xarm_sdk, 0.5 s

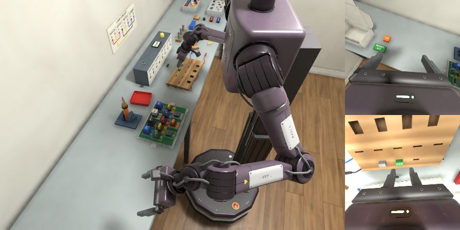R 326 -513 83, 28 -10 -95, 34 94 0, 38. L 397 454 322, 75 2 -66, 4 -100 1, 110. Base. Camera 269 721 1051, 6 -63 -77, -100 -6 -3
right.set_servo_cartesian([325.7, -513.4, 83.0, 179.8, 17.5, 160.3])
right.set_gripper_position(291)
left.set_servo_cartesian([397.0, 454.3, 322.5, 179.5, -48.4, 2.4])
left.set_gripper_position(850)
base.move(0.0, 0.0, 0.0)

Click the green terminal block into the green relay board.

right.set_servo_cartesian([325.0, -522.1, 68.4, 180.0, 17.6, 160.3])
left.set_servo_cartesian([396.7, 454.6, 322.5, 179.4, -48.5, 2.5])
base.move(-0.1, -0.1, 0.0)
